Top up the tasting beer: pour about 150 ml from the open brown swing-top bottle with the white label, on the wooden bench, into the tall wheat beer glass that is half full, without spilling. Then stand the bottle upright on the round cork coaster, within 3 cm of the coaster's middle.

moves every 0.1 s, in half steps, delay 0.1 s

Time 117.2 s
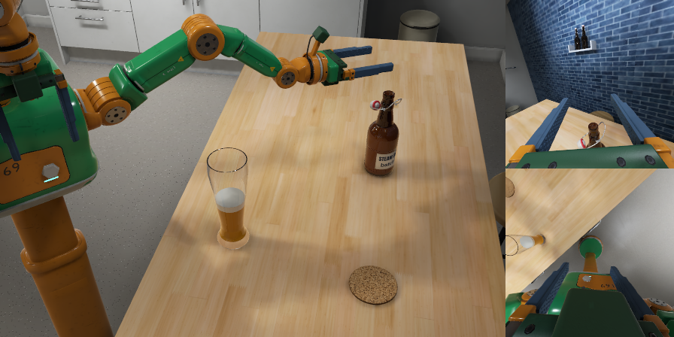C539 R415627419500600500414500449080e367586416 L568644522594505533533500406080e471613488

R496542501e503542503 L496540499e502546501
R496550501e500544500 L496548501e503552503
R496556501e499544498 L496552501e505556504
R496550501e500544500 L496548501e503552503
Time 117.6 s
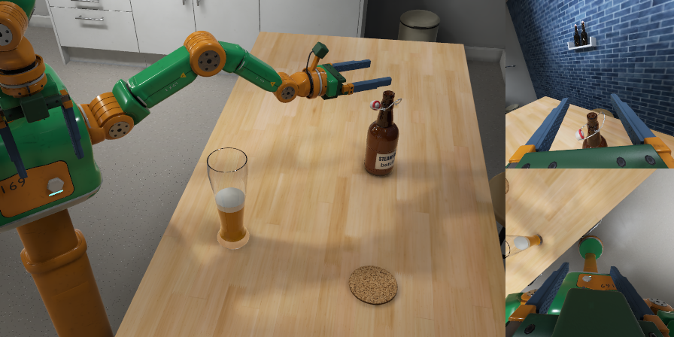C539 R415636419500600500414500449080e366595416 L568654522594505533533500406080e471622488

R496544501e503544503 L496542501e502548501
R496540501e503544503 L496538501e502546501
R496544501e504544501 L496540501e501548502
R496542501e504544501 L496540499e501546502
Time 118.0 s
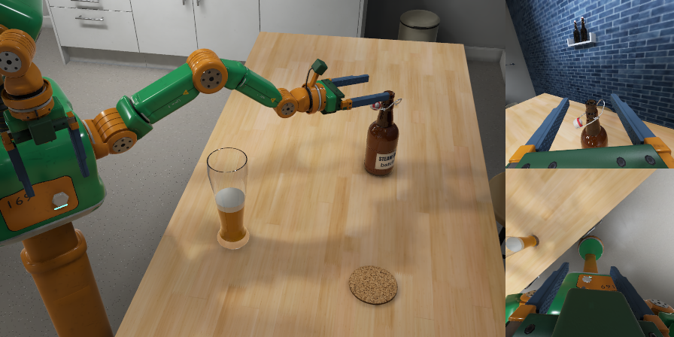C539 R415646419500600500414500449080e366603415 L568663522594505533533500406080e471631488

R496542501e504544501 L496540499e502546501
R496542501e505544504 L496540501e502546501
R496544501e503544503 L496542501e501548502
R496542501e505544504 L496540501e501546502
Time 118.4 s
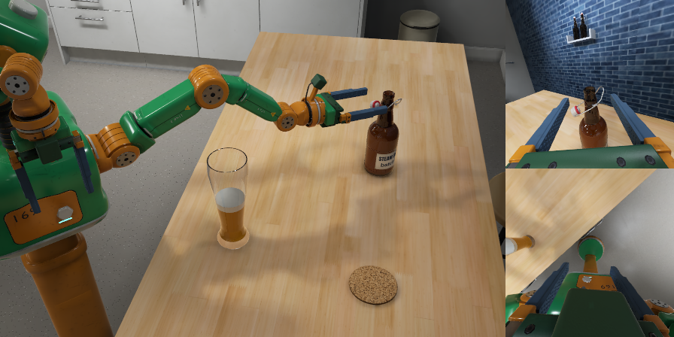C539 R414655419500600500414500449080e366612415 L568672522594505533533500406080e471640488

R496542501e504544501 L496542501e502548501
R496540501e506544502 L496538501e502546501
R496542501e506544502 L496538501e501546502
R496544501e505546504 L496540501e501548502
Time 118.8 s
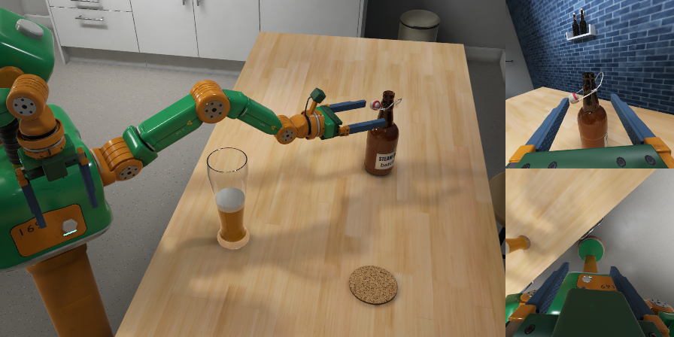C539 R414663419500600500414500449080e366621415 L568680522594505533533500406080e471649488

R498546501e503546503 L496544499e502550501
R498542501e506544502 L498542499e502548501
R496542501e504542501 L498540501e501546502
R496540501e503542503 L496538501e501544502
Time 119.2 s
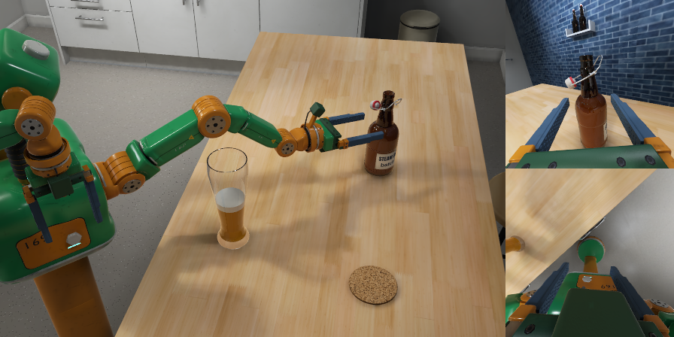C539 R414673419500600500414500449080e366631415 L569690522594505533533500406080e471658488

R496540501e503544503 L496538501e500544500
R496542501e506544502 L496540501e502546501
R498540501e506544502 L496536501e499544502
R498532501e509544505 L496530501e498538501
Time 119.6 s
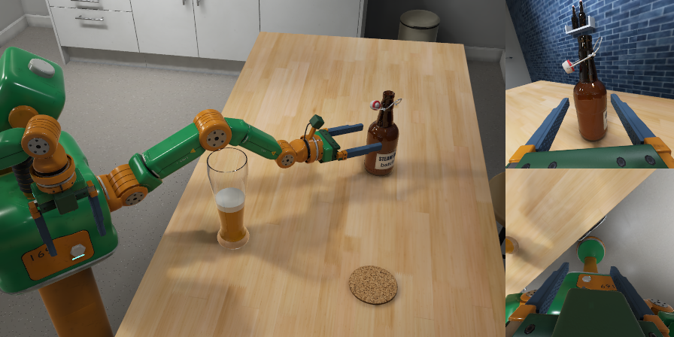C539 R414682419500600500414500449080e366639415 L568699522594505533533500406080e471667488

R496520501e509534505 L496518499e498530499
R496510501e505516504 L496508499
Re503504503 L496502501
hold
